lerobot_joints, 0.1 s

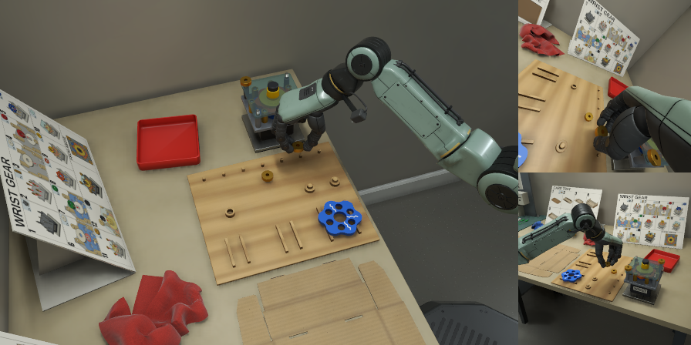R joints 8 11 105 19 -84 -30, 615 10 928, 0 0 -100, 90 43 0, 18, tips 21 35 148, 31 73 149, 8 71 150, -13 50 71. Torso joints 720. Base. Camera 263 716 1786, 34 -53 -77, -85 -52 -2
{"j1.pos": 7.9, "j2.pos": 10.6, "j3.pos": 105.3, "j4.pos": 19.3, "j5.pos": -83.8, "j6.pos": -29.8, "grip.pos": 16, "thumb_x.pos": 20.5, "thumb_y.pos": 34.8, "thumb_z.pos": 148.4, "index_x.pos": 30.5, "index_y.pos": 72.6, "index_z.pos": 149.4, "middle_x.pos": 7.7, "middle_y.pos": 71.4, "middle_z.pos": 149.7, "ring_x.pos": -13.3, "ring_y.pos": 49.5, "ring_z.pos": 71.0, "t1.pos": 720.4, "forward.pos": 0.0, "left.pos": 0.0, "turn_left.pos": 0.0}

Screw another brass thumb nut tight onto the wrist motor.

{"j1.pos": 9.1, "j2.pos": 14.3, "j3.pos": 108.2, "j4.pos": 22.3, "j5.pos": -91.9, "j6.pos": -32.0, "grip.pos": 3, "thumb_x.pos": 20.5, "thumb_y.pos": 52.3, "thumb_z.pos": 143.4, "index_x.pos": 29.4, "index_y.pos": 65.7, "index_z.pos": 147.1, "middle_x.pos": 7.1, "middle_y.pos": 62.0, "middle_z.pos": 145.2, "ring_x.pos": -13.3, "ring_y.pos": 50.5, "ring_z.pos": 68.0, "t1.pos": 720.4, "forward.pos": 0.0, "left.pos": 0.0, "turn_left.pos": 0.0}
